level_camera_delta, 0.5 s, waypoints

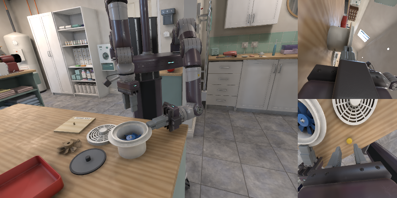R -100 272 609, 0 100 -1, -70 1 71, 39. L -14 302 493, -87 2 -49, -2 -100 -1, 4. Base. Camera 374, -3 36 93, 100 7 0

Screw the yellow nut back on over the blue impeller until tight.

R500535510500483500500 L500501500501500499497 B500500500
